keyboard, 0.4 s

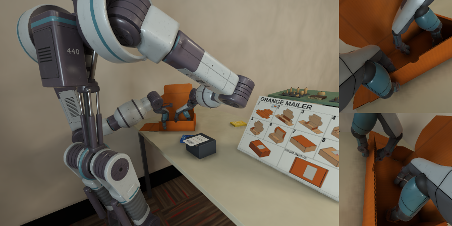R 61 459 1191, 0 100 2, -76 -1 65, 77, tips 21 7 153, 30 104 154, 6 105 154. L -67 444 1138, -1 100 0, -19 0 -98, 6, tips 20 -46 151, 29 -72 153, 6 -73 152. Base. Camera 481, -3 29 96, 100 9 0

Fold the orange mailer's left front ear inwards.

R> x3 L> thumb -1 3 2 index 0 -2 1 middle 0 -2 1
